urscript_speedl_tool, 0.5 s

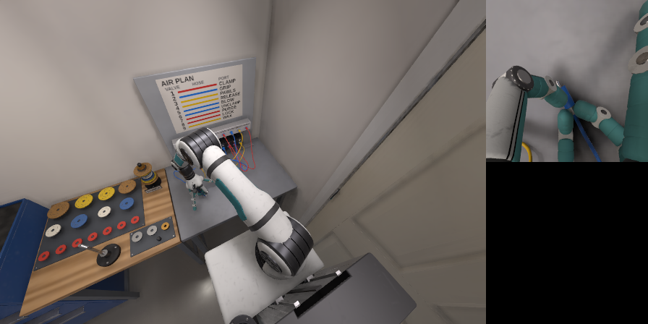R -236 873 481, 34 92 -21, -79 40 47, 13, tips 0 -13 131, 102 -33 138, 10 12 132, -10 11 132, -103 -34 138. Base. Camera 880, 0 77 64, 100 0 0

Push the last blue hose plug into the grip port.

speedl(in_tool([0.000, -0.005, -0.007, 0.00, 0.00, 0.00]), a=5)
rq_move(238)
set_thumb([0.000, 0.000, 0.000])
set_index([-0.008, 0.002, 0.004])
set_middle([0.000, 0.000, 0.000])
set_ring([0.000, 0.000, 0.000])
set_little([0.005, 0.000, 0.002])
set_base([0.000, 0.000, 0.000])
